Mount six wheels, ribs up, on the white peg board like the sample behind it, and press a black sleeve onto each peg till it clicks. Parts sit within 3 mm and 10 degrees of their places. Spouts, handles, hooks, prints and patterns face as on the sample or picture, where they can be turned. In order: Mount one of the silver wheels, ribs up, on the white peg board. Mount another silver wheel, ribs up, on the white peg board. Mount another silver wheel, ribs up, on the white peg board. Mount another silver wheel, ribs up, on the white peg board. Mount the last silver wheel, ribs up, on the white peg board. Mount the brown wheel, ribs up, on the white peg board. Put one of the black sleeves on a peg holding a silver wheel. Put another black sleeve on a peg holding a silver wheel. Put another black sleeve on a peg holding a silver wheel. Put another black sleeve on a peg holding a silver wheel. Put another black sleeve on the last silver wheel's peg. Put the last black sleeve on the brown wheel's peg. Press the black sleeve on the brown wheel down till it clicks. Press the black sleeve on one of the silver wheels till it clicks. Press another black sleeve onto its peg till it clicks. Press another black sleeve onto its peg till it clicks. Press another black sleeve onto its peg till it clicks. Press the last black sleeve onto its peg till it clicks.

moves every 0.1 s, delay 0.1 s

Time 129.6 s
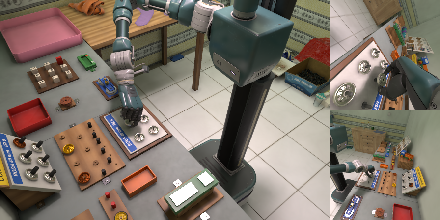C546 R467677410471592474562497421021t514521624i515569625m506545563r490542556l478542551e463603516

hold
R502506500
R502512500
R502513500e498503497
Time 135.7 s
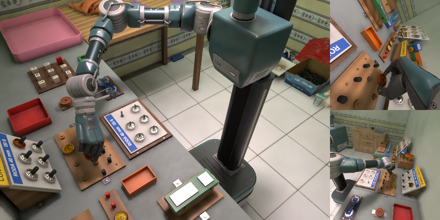C546 R440671372469592475558497419020t516520624i515568625m506543566r490541558l479540553e454606477

R520497556
R520500556501499500500m500501498r500501499l500501499
R520501556
R520501556
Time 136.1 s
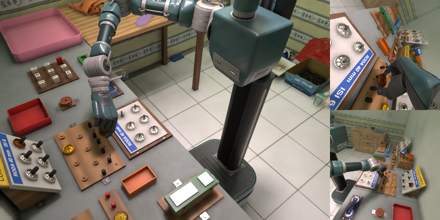C546 R448670395469592474559497419021t516520624i515568625m506544563r490542557l478541551e457602500

R520504556m500501500r499501499
R519506554501499499500
R516508545
R512509532
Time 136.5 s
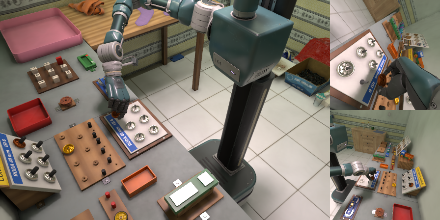C546 R455672418470592474559497420021t516520624i515568625m506545563r490542556l478542551e466604523

R507507516
R504503505
R502500500500500500500
hold
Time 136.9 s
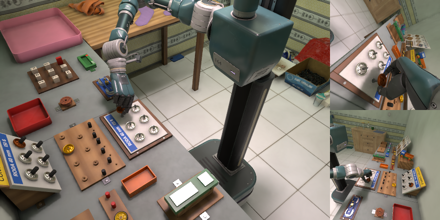C546 R458674424470592475560498420021t516520624i515568625m506545563r490542556l478542551e472606530

hold
R500502500
R499504500
R500505500
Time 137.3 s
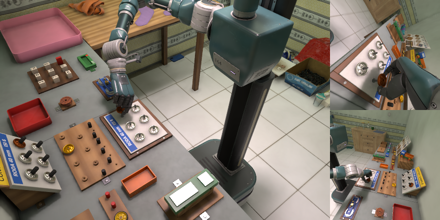C546 R457675425470592475560497420021t516520624i515568625m506545563r490542556l478542551e472607531

R501505500
R502505500
R502504500
hold
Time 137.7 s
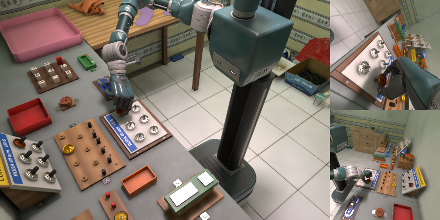C546 R457677425470592475560497420021t515521624i515569625m506545563r490542556l478542551e471607530

hold
hold
R501506500
R501511500t500517497i503482495
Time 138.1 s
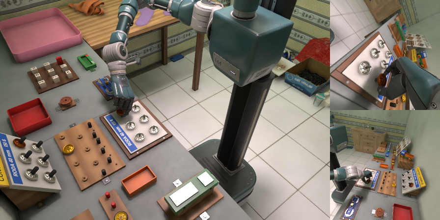C546 R457678425470592474560497420021t515521624i515569625m506545563r490542556l478542551e471607530

R501511500
R501507499
R501504499
hold
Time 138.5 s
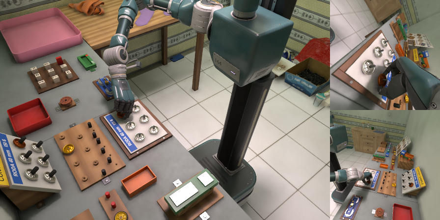C546 R457682425470592475560497420021t514521624i515569625m506545563r490542556l478542551e471608529

hold
R502499500t501508499i501491498
Rt501500500i500499500
R501499500t500499500i500501500
Rt500499500i500501500
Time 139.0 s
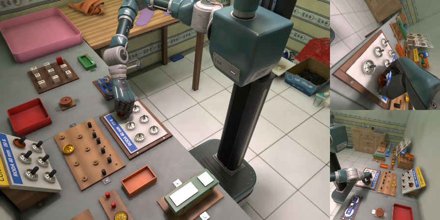C546 R457682425470592475560497420022t514520625i515569626m506545563r490542556l478542551e470609529

Rt500498500i500502500
Rt500497500i500502500
R502496499t500494500i500508500m500499504r500500503l500499503
R502492499t500497500m500499506r500499504
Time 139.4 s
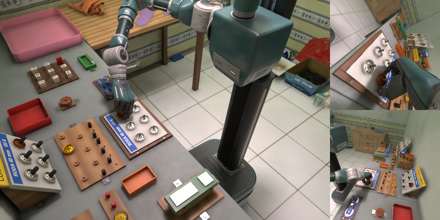C546 R457682425470592475560497420026t514518625i515572626m506545563r490542556l478542551e471609529

R502485499t501498500i500505500m500500506r501497504l501498506
R500480499500501500500t501500500m500500506r500499505
R493477496500507499500m500499505r500499505l500500503
R483477491499513499500m500499504r500500504l500500502
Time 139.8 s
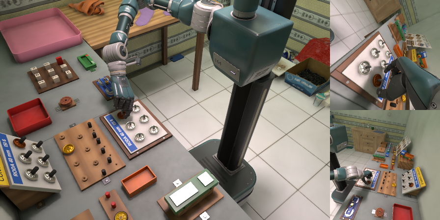C546 R457677424470592475559497420032t515514625i515579626m506544570r490540561l479539557e471607530

R469482484499518499500
R458489479499520498500e486490479
R452498476499520498500r500500501l501500501e483490474
R452505477499520499500
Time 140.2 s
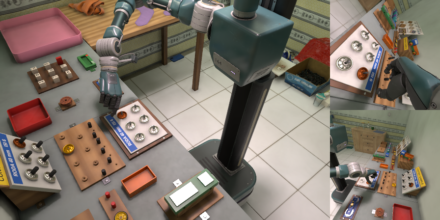C546 R445669419467593481540495408032t515514625i515579626m506543574r490540565l478539558e468604526

R462512482499520499500
R475514488498517499500
R488510494499511500500
hold
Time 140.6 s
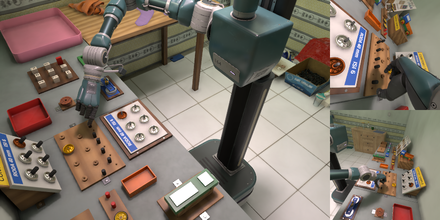C546 R429673412466593488514492401032t515514625i515579626m506543574r490540566l479539559e462603515

hold
hold
hold
R502501500t500503500i500497500
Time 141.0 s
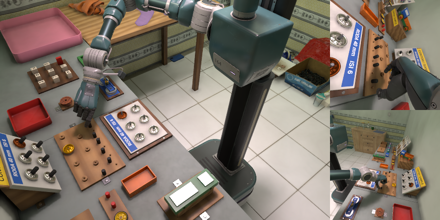C546 R427674411465593489510492401032t515514625i515579626m506543574r490540566l479539559e462603514

R502502500t500505500i500495500
R502502500t500505500i500494500
R502503500t500505500i500494500
R502506500t500504500i500493500
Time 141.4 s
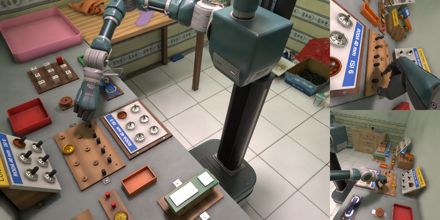C546 R428675412465593489510492401025t515519625i515574626m506543574r490540566l479539559e462603514

R502509500t500504500i500493500
R501512500t500504500i500493500
R502513499t500505500i500493500
R502511499t500505500i501493500
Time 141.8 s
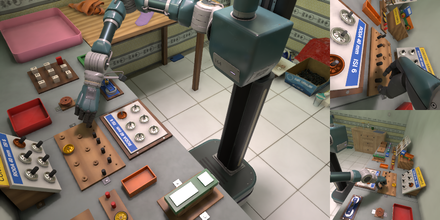C546 R427679412465593489510492401016t515524625i515566626m506543574r490540566l479539559e462604514

R502507499t500505500i501493500e499499498
Rt500505500i501493500
Rt500501500i501493500
Ri501493499
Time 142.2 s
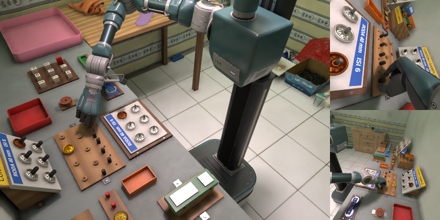C546 R428682412465593489510492401008t515527625i516557626m506543574r490540566l479539559e461605512

Rt500506498i500495498
Rt501510498i501494497m500500498r500500498l500500499
Rt501511497m500500497r500500497l500500497
Rt501511498i501495498m500500497
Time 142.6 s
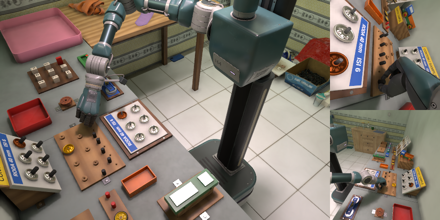C546 R428682412465593489510492401005t515528625i517552625m506543573r490540565l479540559e461605512

R501497499t501512497i501494498m500500497r500500497l500500498
R502493499t501513497i501492497m500500497r500500497l500500498
R502488499t500513496i501490496m500500497l501501498
R503485500500499500500t501513497i502488495m500500497r500500497l501501498
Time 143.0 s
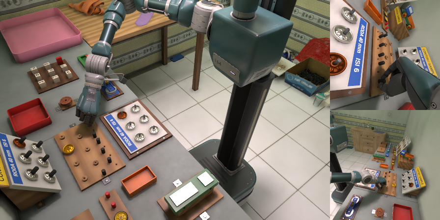C546 R428680412465593489510492401003t515531624i517553625m507543569r490540561l479540555e461604513

R511480504500496500500i502487495m500500497l500501498
R521476510500492500500m500500497r500501497l500500498
R535478518500490500500
R547484524500489500500m500501498l500501498
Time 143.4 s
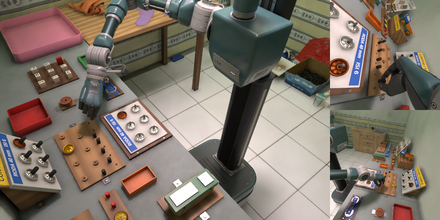C546 R433672414466593487517492402002t515531625i516553625m507544565r490540558l479541553e463603517

R554490527500489500500m500501498r500501499e524505536
R554494527500489500500e526505536
R554499527500489499500
R553503526501489499500r499501499
